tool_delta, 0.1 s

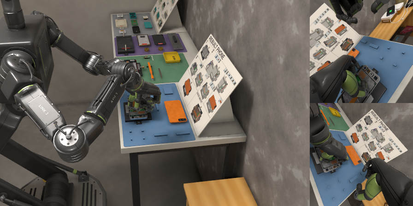R -34 725 1040, 0 100 0, 79 0 62, 25, tips 17 19 107, 17 74 108, 6 43 74, -10 41 66, -22 40 59. L -66 835 1160, 0 100 -2, -97 1 23, 25, tips 17 -19 106, 16 -74 108, 6 -44 74, -10 -40 66, -21 -39 59. Base. Camera 868, 0 56 83, 100 1 0

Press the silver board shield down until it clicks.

R500500500500500500501t500500500i500500500m500500500r500500500l500500499 L501500500499499479501t500499500i500500500m500500499r500500499l500500500 B500500500
